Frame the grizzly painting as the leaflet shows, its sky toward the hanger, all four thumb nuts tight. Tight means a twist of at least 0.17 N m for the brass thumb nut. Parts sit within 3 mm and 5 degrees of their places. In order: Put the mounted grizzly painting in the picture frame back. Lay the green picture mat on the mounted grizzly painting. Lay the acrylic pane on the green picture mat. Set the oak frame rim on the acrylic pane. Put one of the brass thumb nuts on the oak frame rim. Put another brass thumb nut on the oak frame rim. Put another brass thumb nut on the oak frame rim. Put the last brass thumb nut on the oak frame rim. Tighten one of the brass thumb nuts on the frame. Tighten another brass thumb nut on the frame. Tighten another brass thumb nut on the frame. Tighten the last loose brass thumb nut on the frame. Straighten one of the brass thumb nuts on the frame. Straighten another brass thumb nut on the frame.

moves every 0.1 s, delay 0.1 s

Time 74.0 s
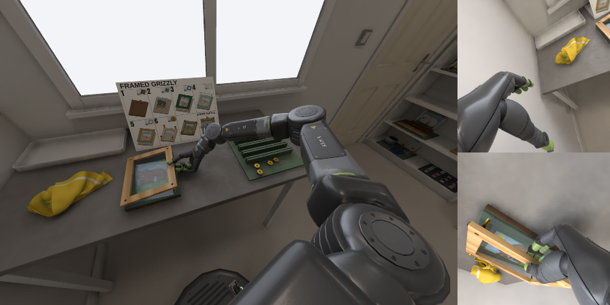C545 R451621350407506465509599492004t516537624i524555625m507555625r490543556l478542551e561562341 L380548223500600500558500418096t515512623i521394624m504394625r487393622l472396602e413526132 E464541

hold
hold
R500498501498500500500
R500497501498499499500
hold
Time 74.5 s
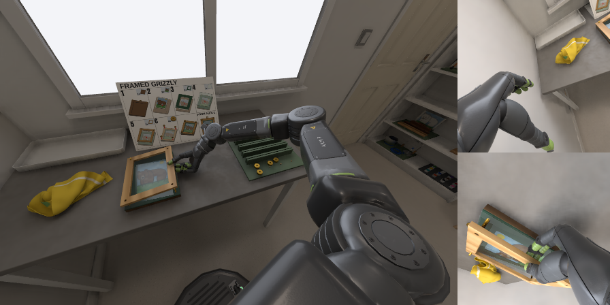C545 R451621350407505464509599491004t516537624i524555625m507555625r490543556l478542551e561562341 L380548223500600500558500418096t515512623i521394624m504394625r487393622l472396602e413526132 E464541

R500499500502500500500
R501501500503500500500
R501501500504500500500
R500501499504500500500
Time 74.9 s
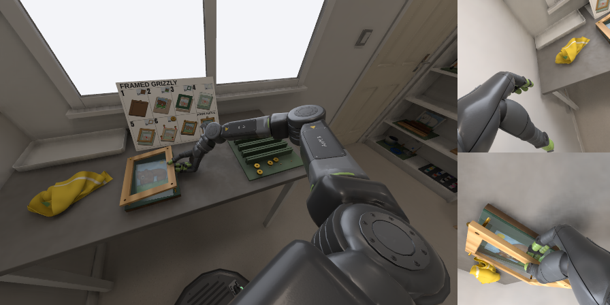C545 R451621350407507464510599493004t516537624i524555625m507555625r490543556l478542551e561561342 L380548223500600500558500418096t515512623i521394624m504394625r487393622l472396602e413526132 E464541

R500501499504500501500
R500500499
hold
hold
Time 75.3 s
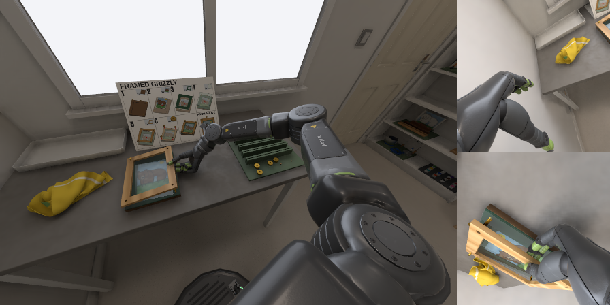C545 R451621349407508464509600498003t516537624i524555625m507555625r490543556l478542551e561561341 L380548223500600500558500418096t515512623i521394624m504394625r487393622l472396602e413526132 E464541

R500499499501500497500
R500499499502500494500t502527488
R500498500503500493500e491481502
R500499500503500492500
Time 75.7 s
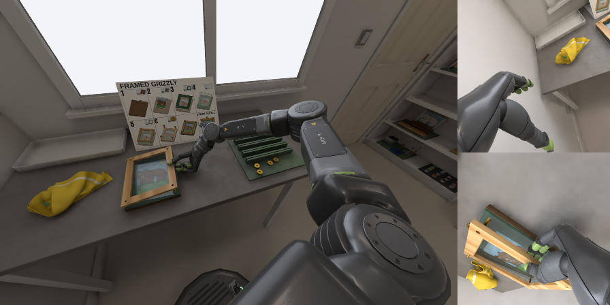C545 R452622349408515464516599500003t516537624i524555625m507555626r490543556l478542551e560557342 L380548223500600500558500418096t515512623i521394624m504394625r487393622l472396602e413526132 E464541

R500498500503500492500
R500499500503500492500
R500499500503500492500m498488494
R500499500503500492500
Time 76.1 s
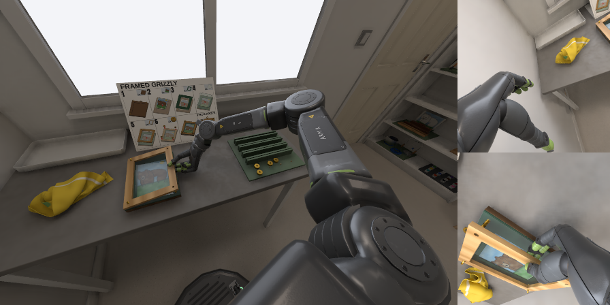C545 R451622350410526465527596504003t515538624i524555625m507556626r490543556l478542551e555551343 L380549223500600500558500418096t515512623i521394624m504394625r487393622l472396602e413527132 E464541

R500499500502500493500
R501499501502501495500
R501499501501501497500
hold
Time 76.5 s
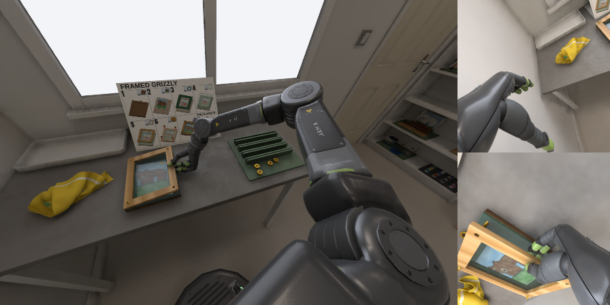C545 R452622350412534467534594507003t514538624i524556625m506557626r490543556l478542551e552547343 L380549223500600500558500418096t515512623i521394624m504394625r487393622l472396602e413527132 E464541

Rt504525489
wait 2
R500498500502499496500t502513496i499494498m500493497
R500497500503499492500t499500500i500499500m500499500
R500497500504499491500t500499500i500501500m500501500
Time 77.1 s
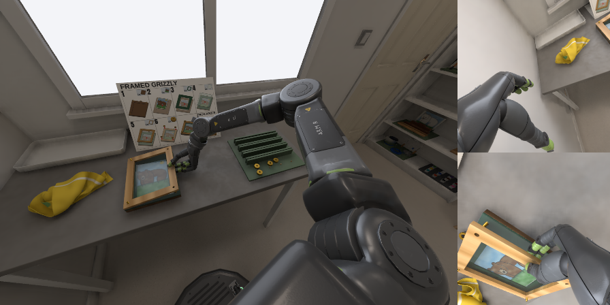C545 R452622350414539466538592509005t514537624i524557626m506557627r490543556l478542551e550544343 L380548223500600500558500418096t515512623i521394624m504394625r487393622l472396602e413527132 E464541

R501500500504500491500t500499500i500501500m500501500e487490499
R502502501504500491500t500499499i500502499m500502499
R503502501504500490500t500498499i500502499m500502499e490495499
R504502502503500490500t500496499i499504499m499504499
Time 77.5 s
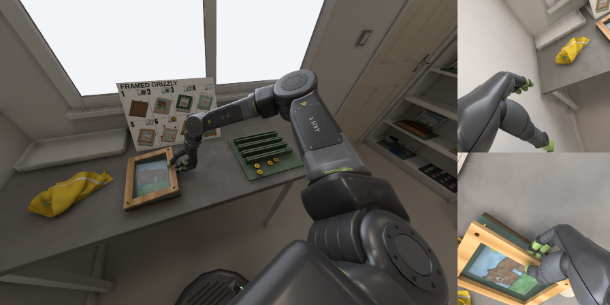C545 R452623350420552469550586514010t514535624i525559625m506560626r490543556l478542551e545541342 L380549223500600500558500418096t515512623i521394624m504394625r487393622l472396602e413527132 E464541

R504502502503500491500t500497500
R505503502503500492500m500501500e493497499
R505503501503500493500e494501500
R506503502503500494500e497502500
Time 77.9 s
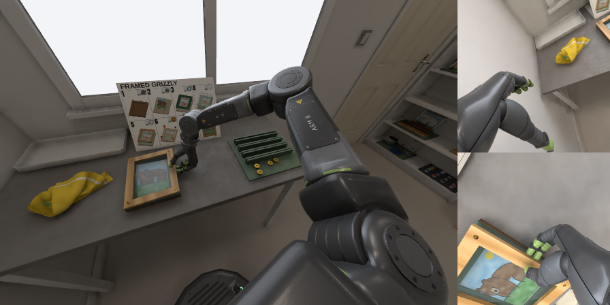C545 R454625351427562471560578517016t514532624i524562625m506563626r490543556l478542551e542540342 L380548223500600500558500418096t515512623i521394624m504394625r487393622l472396602e413527132 E464540

R507502503502500495500i501499501e499502500
R508501503501500496500r500499501l500499501e503505501
R509501503501500497500t501501500i500499500r500499502l500500503e506504501
R506500502r500498506l500499503e503503501
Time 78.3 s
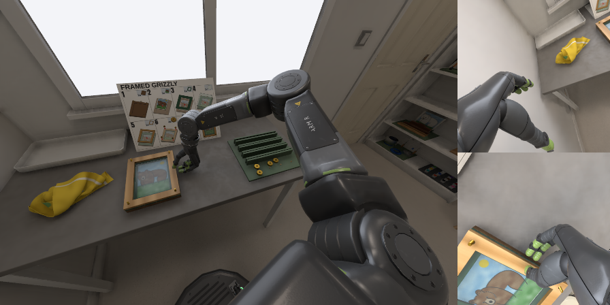C545 R457626352431567472564574519015t514532624i524561625m506562626r490542557l478541552e543541342 L380549223500600500558500418096t515512623i521394624m504394625r487393622l472396602e413527132 E464541

Rt501500501r500499504l501498506
Rm501499499r500497504
Rr500498503l500500503
Rr500499503l500500502
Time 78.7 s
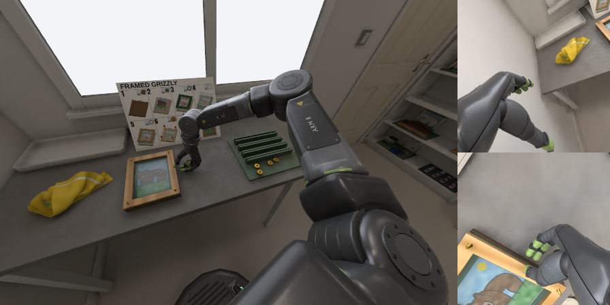C545 R458626352431567473565574519015t515532625i524561625m506562625r490539562l478539558e543541342 L380548223500600500558500418096t515512623i521394624m504394625r487393622l472396602e413527132 E464541

R508497501501500499500t500496500i500505500m500505500
R520493501502500497500m500505500r500501502
R534488502503499493500t500496499l501500501e525490498
R545485502504499490500t500495499i500505500m500505500e531493498
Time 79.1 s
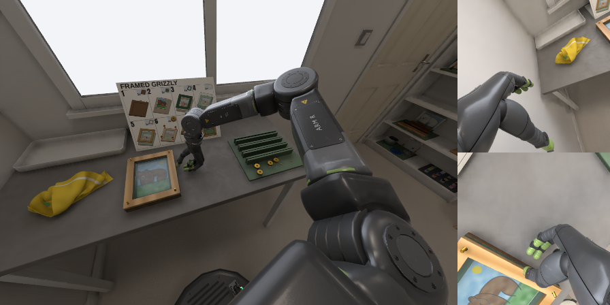C545 R465624352435571474568570521023t515528624i524566625m507566625r490540565l478539559e548539342 L380549223500600500558500418096t515512623i521394624m504394625r487393622l472396602e413527132 E464541

R550485502506498488500t500495500r500501501e533493496
R553488501507498486500e532496496
R552486500507497485500e528494494
R554492499507497483500e527501495
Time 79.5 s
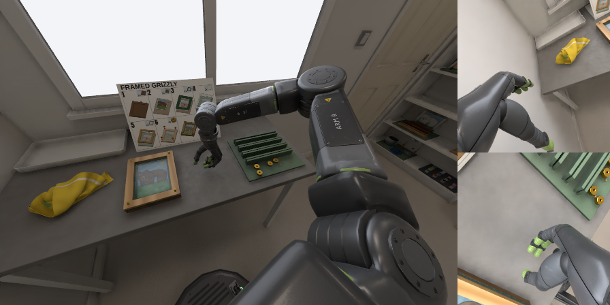C545 R486619353450584479579555529031t515524624i524570625m507570625r490540566l479539560e561537340 L380549223500600500558500418096t515512623i521394624m504394625r487393622l472396602e413527132 E464540

R553491500508498482500e526499494
R553493500508498482500e525502494
R553495499508498482500e525505494
R554498499508497483500
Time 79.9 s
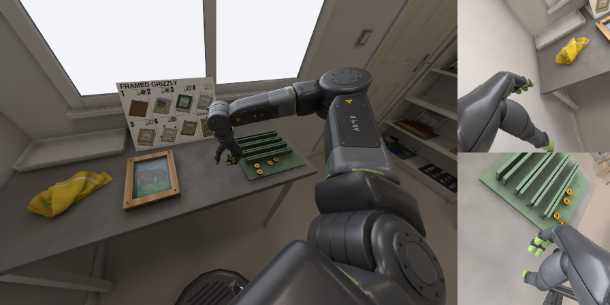C545 R508616352471595488588531536032t515523624i524570625m507570625r490540566l479539560e572538337 L380548223500600500558500418096t515512623i521394624m504394625r487393622l472396602e413527132 E464541

R554500499507497484500
R553503499507498485500
R551506498506499486500
R547509499505499488500
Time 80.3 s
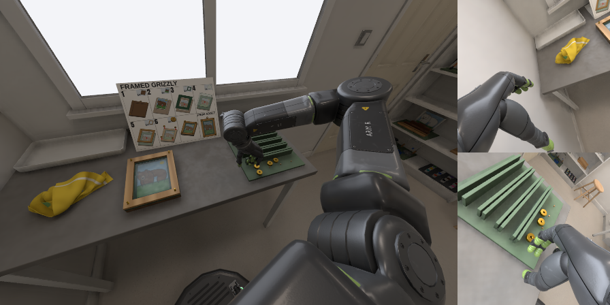C545 R530617352492600497591509541032t515523624i524570625m507570625r490540566l479539560e583541333 L380549223500600500558500418096t515512623i521394624m504394625r487393622l472396602e413527132 E464541

R537510500503499492500e524515490
R527510500502499495500e519514491
R516508500
R507504500
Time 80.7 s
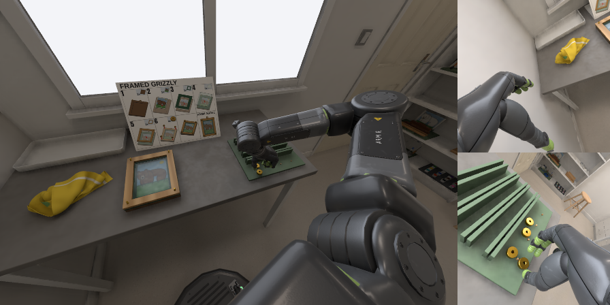C545 R542621352500600500591500542032t515523624i524570625m507570625r490540566l479539560e591545329 L380548223500600500558500418096t515512623i521394624m504394625r487393622l472396602e413526132 E464541

hold
hold
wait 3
R499500501
hold
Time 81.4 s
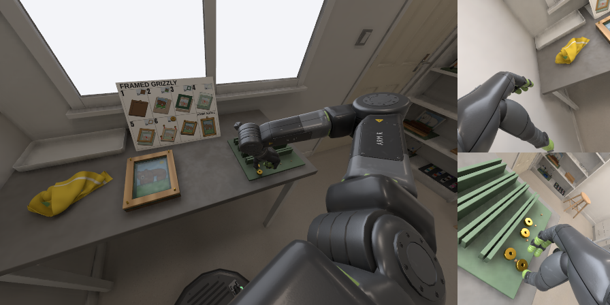C545 R543621352500600500591500542032t515523624i524570625m507570625r490540566l479539560e591545329 L380548223500600500558500418096t515512623i521394624m504394625r487393622l472396602e413526132 E464541

hold
hold
R500509501
R501518501e497510502
R501521501e496512503
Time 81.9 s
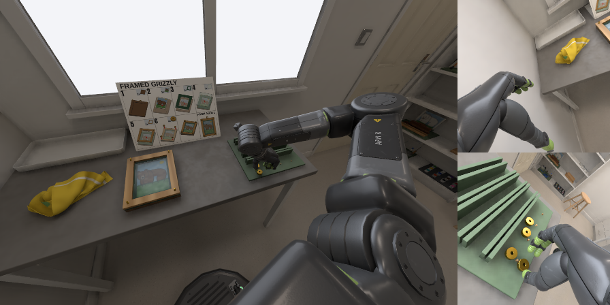C545 R543625352500600500591500542032t515523624i524570625m507570625r490540566l479539560e590547330 L380548223500600500558500418096t515512623i521394624m504394625r487393622l472396602e413526132 E464541

R501517501
R500509501
hold
R499500500
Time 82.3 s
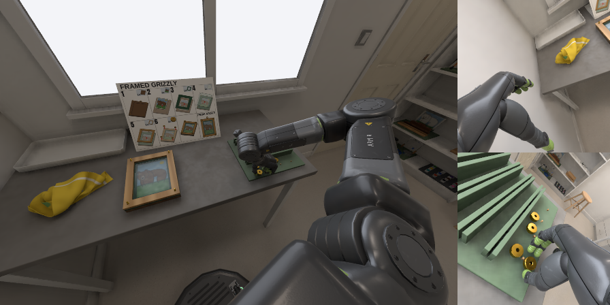C545 R543630352500600500591500542031t515524624i524570625m507570625r490540566l479539560e590549331 L380548223500600500558500418096t515512623i521394624m504394625r487393622l472396602e413527132 E464541

Rt500506500i500496500m500495500
hold
Ri500496500m500495500
Rt500505500i500496500m500495500
Rt500505500i500496500m500495500
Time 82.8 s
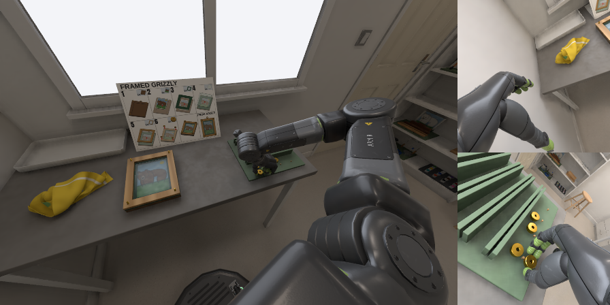C545 R543630352500600500591500542022t515528625i524566625m507565625r490540566l479539560e590549331 L380548223500600500558500418096t515512623i521394624m504394625r487393622l472396602e413527132 E464541

Rt500505500i500496500m500495500
Rt501502499i499500500m500499499
Rt501508498i499498500m499497499r500500499l500500499
Rt501513496i499496499m499495498r500500497l500500497
